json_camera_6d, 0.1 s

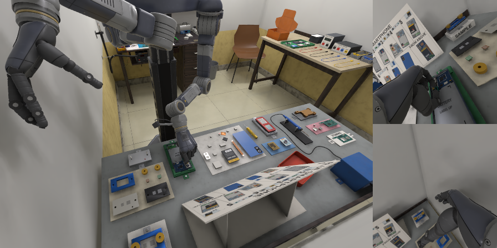R -218 -44 315, 53 74 40, -55 67 -50, 96, tips 15 -12 123, 21 106 124, 4 106 125, -13 107 122, -28 104 102. L -7 164 758, 6 85 53, -38 -47 80, 1, tips 18 -34 106, 19 -57 108, 7 -44 64, -10 -42 57, -22 -41 52. Base. Camera 654, 1 -73 -68
{"right": {"position": [-0.218, -0.044, 0.315], "rotation": [0.644, -0.044, -0.764, -0.551, 0.666, -0.503], "gripper": 0.096, "thumb": [0.015, -0.012, 0.123], "index": [0.021, 0.106, 0.124], "middle": [0.004, 0.106, 0.125], "ring": [-0.013, 0.107, 0.122], "little": [-0.028, 0.104, 0.102]}, "left": {"position": [-0.007, 0.164, 0.758], "rotation": [-0.923, 0.247, -0.294, -0.379, -0.473, 0.795], "gripper": 0.001, "thumb": [0.018, -0.034, 0.106], "index": [0.019, -0.057, 0.108], "middle": [0.007, -0.044, 0.064], "ring": [-0.010, -0.042, 0.057], "little": [-0.022, -0.041, 0.052]}, "base": [0.000, 0.000, 0.000]}

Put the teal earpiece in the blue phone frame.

{"right": {"position": [-0.218, -0.044, 0.315], "rotation": [0.644, -0.044, -0.764, -0.551, 0.665, -0.504], "gripper": 0.096, "thumb": [0.015, -0.012, 0.123], "index": [0.021, 0.106, 0.124], "middle": [0.004, 0.106, 0.125], "ring": [-0.013, 0.107, 0.122], "little": [-0.028, 0.104, 0.102]}, "left": {"position": [-0.006, 0.165, 0.760], "rotation": [-0.923, 0.239, -0.301, -0.381, -0.476, 0.792], "gripper": 0.000, "thumb": [0.019, -0.037, 0.105], "index": [0.019, -0.055, 0.107], "middle": [0.007, -0.044, 0.067], "ring": [-0.010, -0.042, 0.059], "little": [-0.022, -0.040, 0.054]}, "base": [0.000, 0.000, 0.000]}
